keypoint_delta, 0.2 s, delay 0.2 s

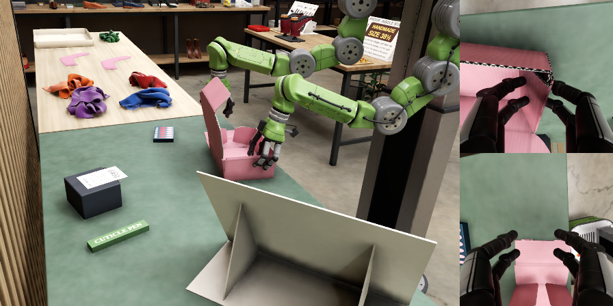R -30 565 1535, -1 100 4, 96 0 27, 59, tips 18 -38 147, 18 37 147, -18 38 147, -18 -37 147. L 113 582 1149, -32 95 -8, 32 2 -95, 28, tips 18 20 145, 18 -24 146, -18 -19 144, -18 17 144. Base. Camera 637, 2 43 90, 100 -4 0

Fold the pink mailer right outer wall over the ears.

R496505505495500497501500508t500499500i500500500m500501500r500500500 L498518499501500510510502481t500479491i500534485m500529486r500472486 B500500500
